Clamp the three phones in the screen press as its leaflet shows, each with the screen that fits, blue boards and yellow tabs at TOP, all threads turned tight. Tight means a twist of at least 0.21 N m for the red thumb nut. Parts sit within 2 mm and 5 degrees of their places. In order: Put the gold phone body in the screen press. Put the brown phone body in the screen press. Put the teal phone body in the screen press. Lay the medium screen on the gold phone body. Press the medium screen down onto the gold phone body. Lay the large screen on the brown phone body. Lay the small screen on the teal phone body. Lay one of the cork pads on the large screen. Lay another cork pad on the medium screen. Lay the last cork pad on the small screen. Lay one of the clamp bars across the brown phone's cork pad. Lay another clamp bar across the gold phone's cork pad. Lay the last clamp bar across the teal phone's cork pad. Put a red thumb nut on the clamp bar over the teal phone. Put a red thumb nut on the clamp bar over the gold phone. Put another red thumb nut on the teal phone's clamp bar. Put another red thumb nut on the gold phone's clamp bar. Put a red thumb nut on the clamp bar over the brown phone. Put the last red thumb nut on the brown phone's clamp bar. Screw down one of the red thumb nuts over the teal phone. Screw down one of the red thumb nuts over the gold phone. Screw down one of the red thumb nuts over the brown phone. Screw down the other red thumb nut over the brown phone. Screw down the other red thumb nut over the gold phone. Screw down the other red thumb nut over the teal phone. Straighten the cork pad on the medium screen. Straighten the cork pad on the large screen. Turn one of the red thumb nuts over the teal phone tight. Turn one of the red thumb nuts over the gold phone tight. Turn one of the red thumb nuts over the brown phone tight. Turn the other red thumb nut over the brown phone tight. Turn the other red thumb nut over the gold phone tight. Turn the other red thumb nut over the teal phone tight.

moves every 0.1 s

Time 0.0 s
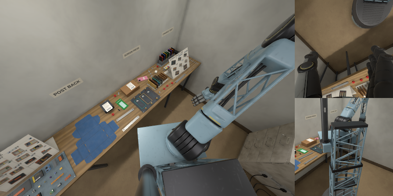C558 R639714371499600500401499486152t500408676i530590678m500590678r470590678e616539328

hold
B500500497
B500500490
B500500480
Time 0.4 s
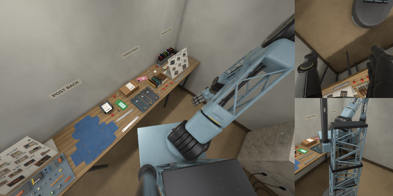C558 R639714371499600500401500486152t500408676i530590678m500590678r470590678e616539329

R501500499 B500500469
B500500460
B500500452
B500500444
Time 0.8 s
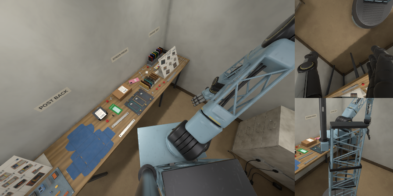C558 R639714371499600500401499486152t500408676i530590678m500590678r470590678e615539330

B500500437
R501500499 B500500432
B500500429
B500500427
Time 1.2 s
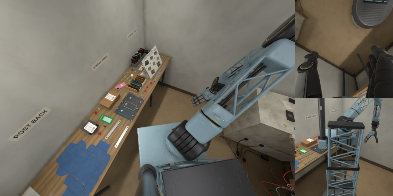C558 R639714371499600500401499486152t500408676i530590678m500590678r470590678e615539330

B500500425
B500500425
B500500427
B500500431
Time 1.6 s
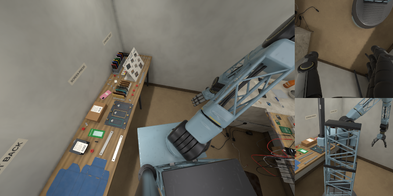C558 R639714371499600500401499486152t500408676i530590678m500590678r470590678e615539330

B500500435
B500500441
B500500448
B500500456
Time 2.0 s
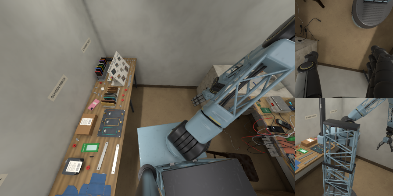C558 R639714371499600500401499486152t500408676i530590678m500590678r470590678e615539329

B500500465
R499500501 B500500474
B500500484
R498500501 B501500494
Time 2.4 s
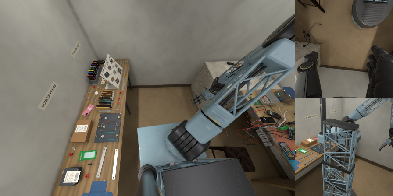C558 R639714371499600501401499486152t500408676i530590678m500590678r470590678e617539328

B508500500
B520500501
R500500502 B534500500
B545500500
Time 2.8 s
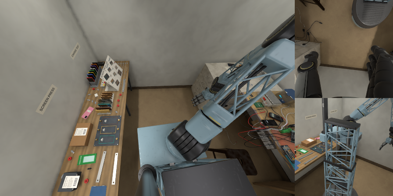C558 R639714371499600501401499486152t500408676i530590678m500590678r470590678e617539326

B554500500
B559500500
B561500500
B560500500
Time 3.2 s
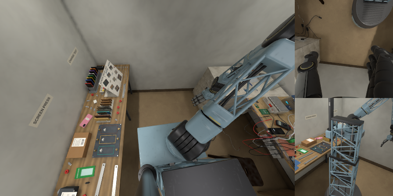C558 R639714371499600500401499486152t500408676i530590678m500590678r470590678e617539325

B555500499
B547500499
B537500500
B524500500
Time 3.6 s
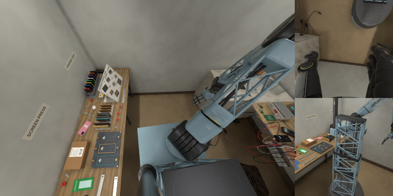C558 R639714371499600500401499486152t500408676i530590678m500590678r470590678e617539327

B511500500
B502500504
B499500511
B499500519
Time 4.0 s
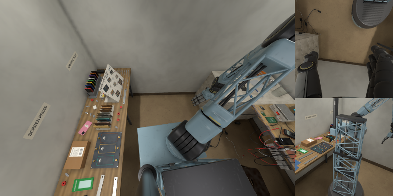C558 R639714371499600500401499486152t500408676i530590678m500590678r470590678e617539328

B500500527
R499500501 B500500535
B500500542
R499500500 B500500549
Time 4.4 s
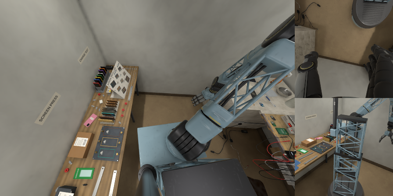C558 R639714372499600500401499486152t500408676i530590678m500590678r470590678e618539327

B500500555
B500500561
B500500565
R499499500 B500500569
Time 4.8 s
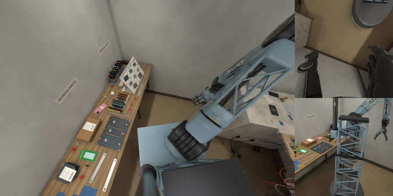C558 R638714371499600500401499486152t500408676i530590678m500590678r470590678e618539327

B500500573
R499500500 B500500576
B500500577
B500500577
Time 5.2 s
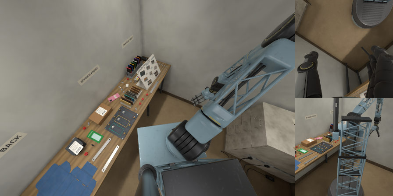C558 R638714371499600500401499486152t500408676i530590678m500590678r470590678e618539327

B500500578
B500500577
B500500575
B500500572
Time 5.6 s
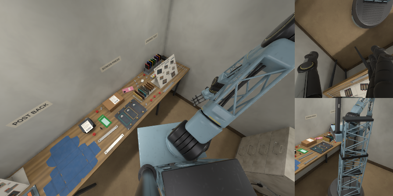C558 R638714371499600500401499486152t500408676i530590678m500590678r470590678e618539327

B500500568
B500500564
B500500559
B500500553
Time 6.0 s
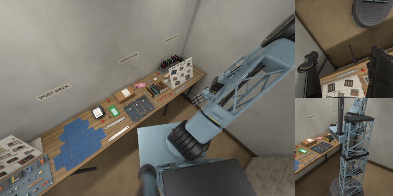C558 R638714372499600500401499486152t500408676i530590678m500590678r470590678e618539327

B500500546
R501500500 B500500539
B500500532
R501500499 B500500525
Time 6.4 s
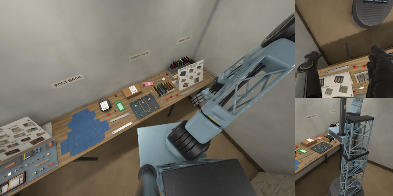C558 R639714372499600500401499486152t500408676i530590678m500590678r470590678e617539328

B500500517
B500500508
hold
hold
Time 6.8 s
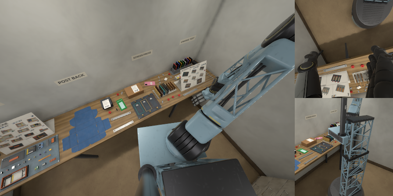C558 R639714371499600500401499486152t500408676i530590678m500590678r470590678e616539329

R500483500500503500500t500502500i500498500m500498500r500498500
R499464500500506501500t500505500i500495500m500495500r500495500
R499450499500507502500
R498447500500509502500t500505500i500495500m500495500r500495500
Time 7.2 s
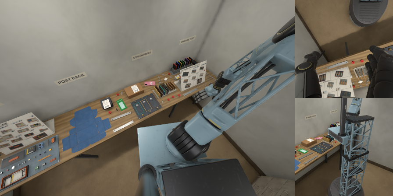C558 R639698371498600500400498495149t500413676i530585678m500585678r470585678e612531321

R490451507501515503500t500505500i500496500m500496500r500496500
R479459513502520504500t500505500i500495500m500495500r500495500
R471473517502523504500t500506499i500493499m500493499r500493499
R466486519502524505500t500508499i500491499m500491499r500491499
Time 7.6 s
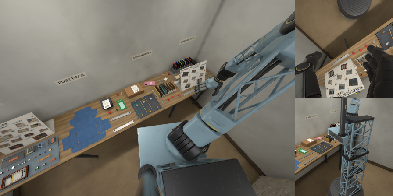C558 R629683377494600505404493525134t500419676i530577678m500577678r470577678e601521314

R463494522503525505500t500509500i500490500m500490500r500490500
R463495522504525504500t500508500i500496500m500496500r500496500
R463494521504525504500t500507500i500495500m500495500r500495500
R463495520504525505500t500507500i500494500m500494500r500494500
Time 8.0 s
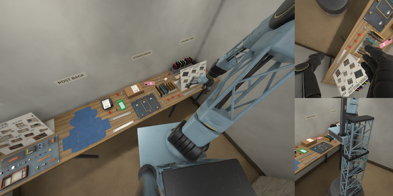C558 R613680387491599513421485560117t500429676i530569678m500569678r470569678e593518316

R464495521504525505500t500507500i500491500m500491500r500491500
R463495521503524504500t500508499i500494500m500494500r500494500
R462495521503524504500t500508500i500495500m500495500r500495500
R462495521504525504500t500507500i500494500m500494500r500494500
